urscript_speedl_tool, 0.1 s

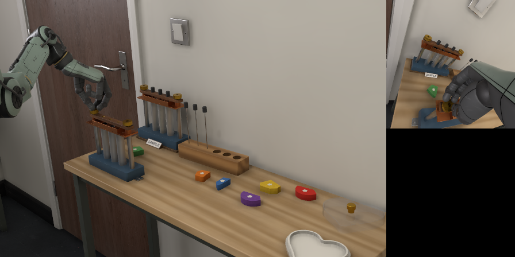R -352 551 1677, 1 100 1, 98 -1 20, 0, tips 2 52 142, 31 63 147, 8 75 149, -14 51 69. Base. Camera 749, -2 36 93, 100 5 0

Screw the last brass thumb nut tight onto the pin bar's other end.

speedl(in_tool([0.000, 0.000, 0.000, 0.00, 0.00, 0.00]), a=5)
rq_move(220)
set_thumb([0.014, -0.086, 0.017])
set_index([0.001, 0.052, 0.003])
set_middle([0.001, 0.053, 0.009])
set_ring([0.000, -0.001, 0.029])
set_base([0.000, 0.000, 0.00])
